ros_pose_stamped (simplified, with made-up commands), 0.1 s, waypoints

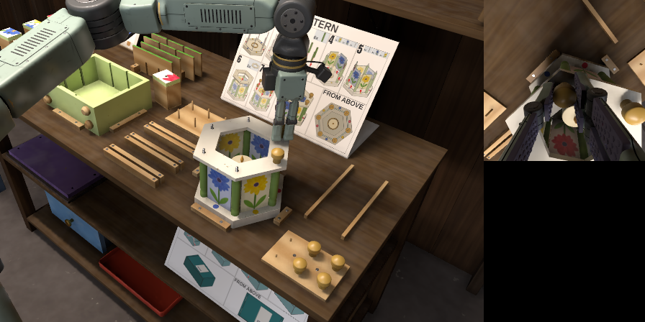R 617 -438 164, 0 0 -100, -92 -39 0, 23. Camera -140 -526 701, 75 17 -64, 25 -97 4
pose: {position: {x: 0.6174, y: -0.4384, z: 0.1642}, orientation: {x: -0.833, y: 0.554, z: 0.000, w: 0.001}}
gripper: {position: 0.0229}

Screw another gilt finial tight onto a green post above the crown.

pose: {position: {x: 0.6164, y: -0.4382, z: 0.1642}, orientation: {x: -0.481, y: 0.877, z: 0.000, w: 0.000}}
gripper: {position: 0.0002}
